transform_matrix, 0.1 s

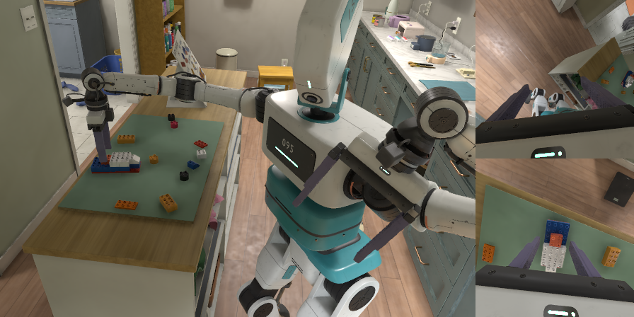R 515 -528 81, 0 0 -100, -35 -94 0, 73. L 250 285 322, 35 -25 -90, 40 -83 39, 128. Base. Camera 637 645 770, -40 -74 -53, -89 45 4
right matrix: 0.937 -0.349 -0.005 0.515 -0.349 -0.937 0.005 -0.528 -0.006 -0.003 -1.000 0.081; gripper: 0.073
left matrix: 0.846 0.402 0.349 0.250 0.498 -0.829 -0.254 0.285 0.188 0.389 -0.902 0.322; gripper: 0.128
base: 0.000 0.000 0.000

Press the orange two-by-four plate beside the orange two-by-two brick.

right matrix: 0.975 -0.223 -0.005 0.514 -0.223 -0.975 0.004 -0.503 -0.006 -0.003 -1.000 0.109; gripper: 0.083
left matrix: 0.847 0.402 0.349 0.250 0.498 -0.829 -0.254 0.285 0.187 0.389 -0.902 0.322
